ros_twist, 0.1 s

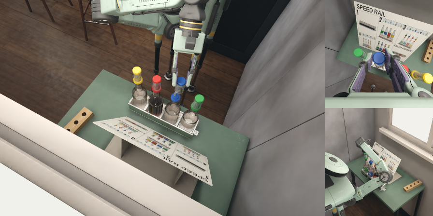R 592 250 349, 52 25 -82, 44 -90 0, 30. Base. Camera 932 362 847, -40 -20 -90, -54 84 5

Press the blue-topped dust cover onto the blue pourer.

twist: {linear: {x: 0.004, y: -0.015, z: -0.098}, angular: {x: 0.00, y: 0.00, z: 0.00}}
gripper: {position: 0.000}
cmd_vel: {linear: {x: 0.000, y: 0.000}, angular: {z: 0.00}}
